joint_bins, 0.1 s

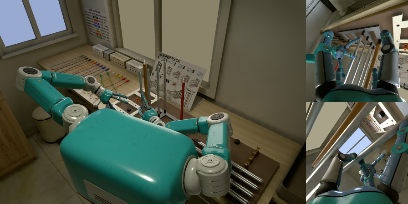R joints 81 11 -98 93 -36 -48 32, 437 211 182, 53 85 0, -85 53 0, 3, tips 0 -8 122, 98 0 106, 0 8 123, -98 0 106. L joints 92 105 -112 121 -28 38 81, 377 321 191, 23 -72 -66, 9 69 -72, 126, tips 0 73 123, 73 0 123, 0 -73 123, -73 0 123. Torso joints 442. Base. Camera -363 -321 946, 69 40 -61, 48 -88 -3

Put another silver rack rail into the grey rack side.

128 127 126 126 126 127 131 0 128 128 128 128 128 128 128 128 128 128 128 128 127 127 128 127 129 128 127 255 128 128 128 128 128 128 128 128 128 128 128 128 129 128 128 128
